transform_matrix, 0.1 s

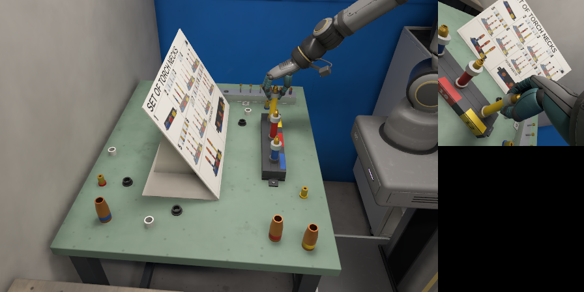R 417 -101 121, 8 -5 -100, 99 10 8, 10, tips 13 27 104, 19 52 105, 5 48 105. Base. Camera 514 737 627, 6 -76 -64, -100 -7 0
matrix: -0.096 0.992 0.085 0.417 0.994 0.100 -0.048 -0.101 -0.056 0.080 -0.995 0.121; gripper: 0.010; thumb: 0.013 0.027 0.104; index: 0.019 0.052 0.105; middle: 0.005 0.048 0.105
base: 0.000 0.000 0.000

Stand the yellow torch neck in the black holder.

matrix: -0.096 0.992 0.086 0.417 0.994 0.100 -0.048 -0.100 -0.056 0.081 -0.995 0.119; gripper: 0.000; thumb: 0.014 0.041 0.100; index: 0.018 0.041 0.101; middle: 0.005 0.045 0.104
